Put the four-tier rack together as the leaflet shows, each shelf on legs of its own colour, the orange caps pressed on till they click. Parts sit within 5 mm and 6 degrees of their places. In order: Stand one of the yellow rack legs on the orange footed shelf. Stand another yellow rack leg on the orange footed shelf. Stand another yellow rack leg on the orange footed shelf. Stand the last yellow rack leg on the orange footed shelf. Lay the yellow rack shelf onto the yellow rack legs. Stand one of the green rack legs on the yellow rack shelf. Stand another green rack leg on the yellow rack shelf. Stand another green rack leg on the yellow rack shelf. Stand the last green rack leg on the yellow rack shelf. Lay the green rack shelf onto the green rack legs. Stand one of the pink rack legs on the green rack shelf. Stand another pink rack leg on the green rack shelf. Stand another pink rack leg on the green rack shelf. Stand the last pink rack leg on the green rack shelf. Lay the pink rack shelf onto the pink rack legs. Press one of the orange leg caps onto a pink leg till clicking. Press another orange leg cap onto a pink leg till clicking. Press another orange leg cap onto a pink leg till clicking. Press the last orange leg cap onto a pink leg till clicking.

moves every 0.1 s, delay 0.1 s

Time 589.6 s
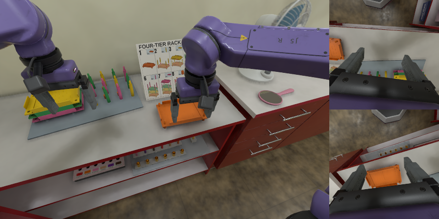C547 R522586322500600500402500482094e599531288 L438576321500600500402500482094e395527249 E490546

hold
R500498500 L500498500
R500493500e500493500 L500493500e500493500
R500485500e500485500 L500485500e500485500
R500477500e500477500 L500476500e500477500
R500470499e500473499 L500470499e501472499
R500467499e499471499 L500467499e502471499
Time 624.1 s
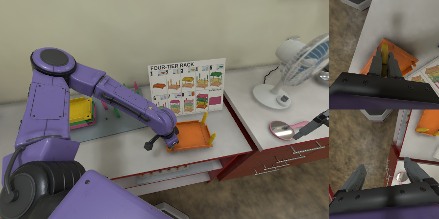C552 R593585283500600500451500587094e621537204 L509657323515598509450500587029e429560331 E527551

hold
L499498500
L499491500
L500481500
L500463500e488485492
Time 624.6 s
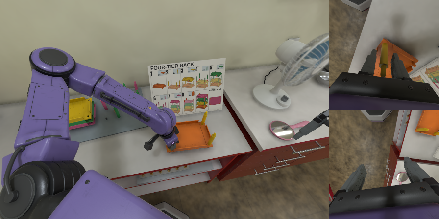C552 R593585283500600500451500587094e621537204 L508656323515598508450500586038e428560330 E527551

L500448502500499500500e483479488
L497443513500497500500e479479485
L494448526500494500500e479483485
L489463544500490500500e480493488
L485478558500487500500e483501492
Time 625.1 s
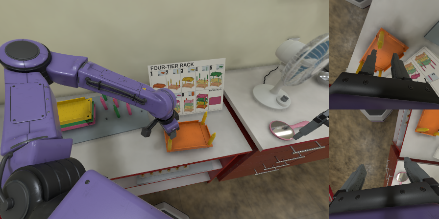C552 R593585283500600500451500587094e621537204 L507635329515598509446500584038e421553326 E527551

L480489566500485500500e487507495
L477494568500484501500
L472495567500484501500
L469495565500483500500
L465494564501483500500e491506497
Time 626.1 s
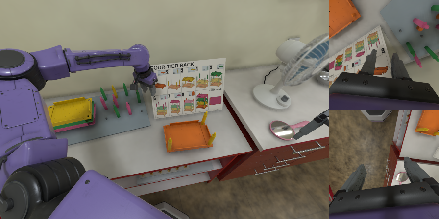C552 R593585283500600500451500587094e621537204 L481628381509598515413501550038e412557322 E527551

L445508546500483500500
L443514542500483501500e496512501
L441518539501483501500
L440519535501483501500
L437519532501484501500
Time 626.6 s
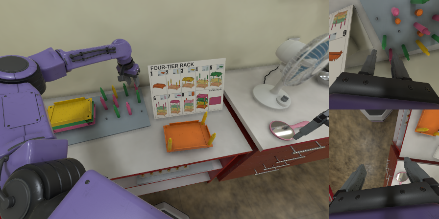C552 R593585283500600500451500587094e621537204 L460632398506599516404501529038e410561322 E527551

L436518529501484500500
L436518525501485500500
L438517522501485500500e499514502
L449514516500488501500
L462510511500492501500
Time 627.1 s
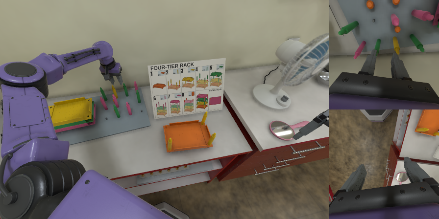C552 R593585283500600500451500587094e621537204 L431640411502598517400501505038e409565322 E527551

L479505506
L491502503501498501500
hold
L500500500
hold
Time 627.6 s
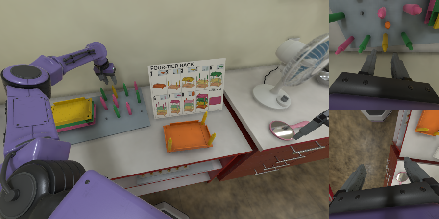C552 R593585283500600500451500587094e621537204 L423642413500598518400500499038e410568323 E527551

hold
L500506500
L500513500
L500527500
L500537500
L499540500
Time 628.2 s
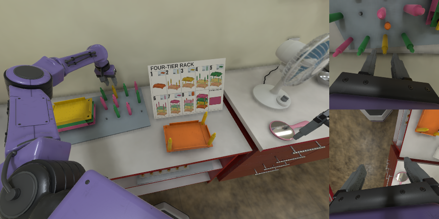C552 R593585283500600500451500587094e621537204 L423646413500598518400500499038e411569324 E527551

L500536500
L500527500500500499500
L500518499
L500509499
L500504500
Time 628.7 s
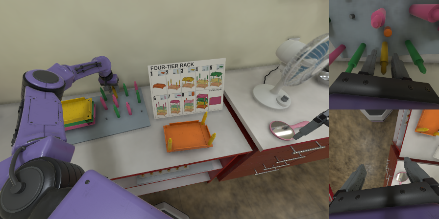C552 R593585283500600500451500587094e621537204 L423660413500598517400500499038e415574326 E527551

hold
L500500500500500500462
hold
hold
hold
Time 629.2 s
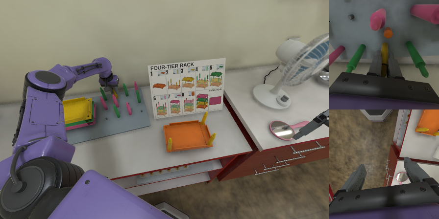C552 R593585283500600500451500587094e621537204 L423661413500598517400501499017e415575326 E527551

L500499500
L500493500
L500485500
L502471499e489489492
L506461495500501500500
L520463484500504500500
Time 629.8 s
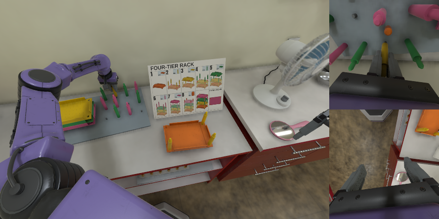C552 R593585283500600500451500587094e621537204 L423657413500598518400501499017e413573325 E527551

L536473472500507500500
L549486463499509500500
L555494458499510500500
L557499457499511500500e489497491
L558500457499511500500
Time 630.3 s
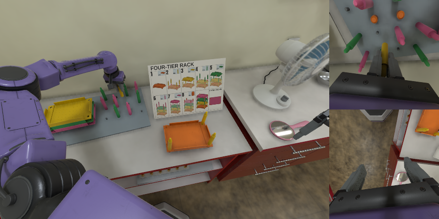C552 R593585283500600500451500587094e621537204 L440646401502598518401500510017e405566319 E527551

L558501456499511500500
L558500456500511500500
L558501456500511500500
L557501456499511500500e511493507
L557501457499511499500e516493510
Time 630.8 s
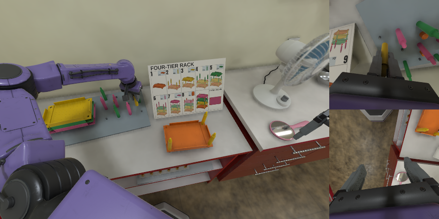C552 R593585283500600500451500587094e621537204 L465646383504598518403499526017e405564319 E527551

L557501457499511499500e520492512
L557501457499511499500e524489513
L556501456499511500500e530488515
L556501457500510500500e533488515
L553501460500510500500e534488514
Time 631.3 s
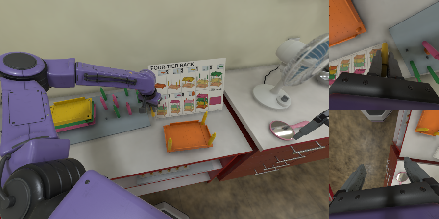C552 R593585283500600500451500587094e621537204 L489647364507599516409500541017e414560324 E527551

L543501467500508499500e530492511
L531501476499506499500e523496508
L517501487
L507500494
hold
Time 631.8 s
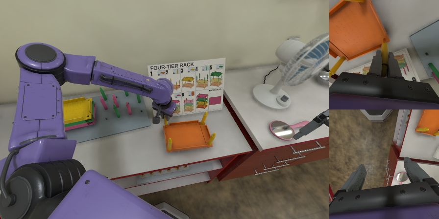C552 R593585283500600500451500587094e621537204 L504647354509598515413500549017e425556328 E527551

hold
hold
L500506500501500501500
L500512500
L500518500
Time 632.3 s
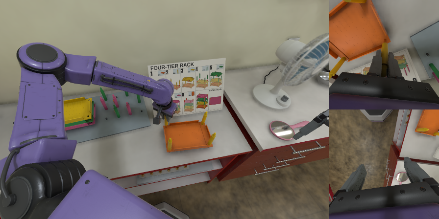C552 R593585283500600500451500587094e621537204 L504647353509598515413500549017e426556328 E527551

L500521500
L500520500
L500518500
L500512500
hold
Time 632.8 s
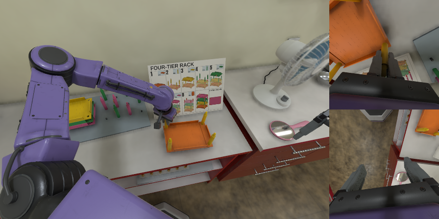C552 R593585283500600500451500587094e621537204 L504656353508598515413499549017e429559330 E527551

hold
hold
hold
L500502500500500500521
hold
hold
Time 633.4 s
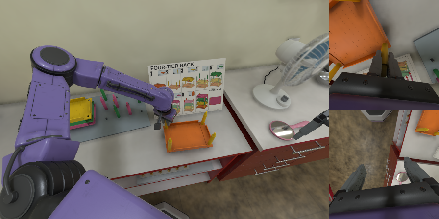C552 R593585283500600500451500587094e621537204 L504657353508598516413499549017e429559330 E527551

hold
L500498500
L500492500
L500482500e494496497
L500466500e488488493
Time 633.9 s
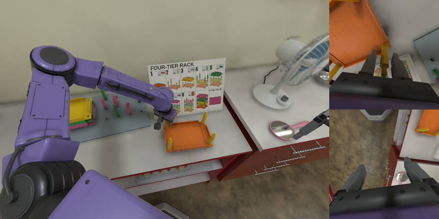C552 R593585283500600500451500587094e621537204 L504656353508598516413499549038e429559330 E527551

L498452500e484484490
L489446501499499500500e475481485
L477450500499497500500e468487482
L459467502498494501500e457498478
L445485503498492501500e449513475
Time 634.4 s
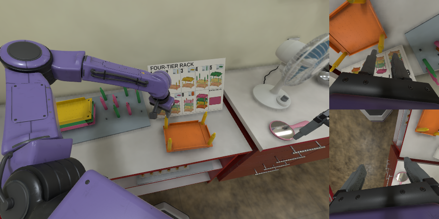C552 R593585283500600500451500587094e621537204 L500637353508598516412500547038e420553326 E527551

L435499504497491501500e444523470
L432505504497490501500e444531466
L431506503497490501500
L432507502498490501500
L433507502498490501500
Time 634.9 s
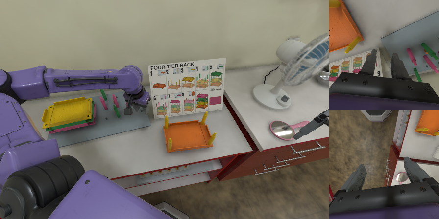C552 R593585283500600500451500587094e621537204 L473635355506599513406501535038e398563312 E527551

L432508502498490501500
L432507503497490501500
L431508503497490501500
L431507503497490502500
L431507503497490502500
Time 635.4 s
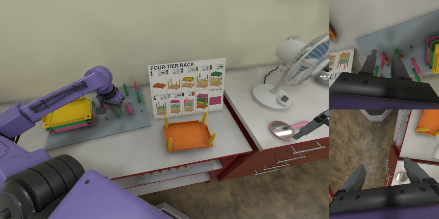C552 R593585283500600500451500587094e621537204 L444638356505599511402503522038e384588292 E527551

L431507503497490502500
L430507503497490502500
L430507503498490502500
L430506503498490501500
L431506503498490501500e501511485
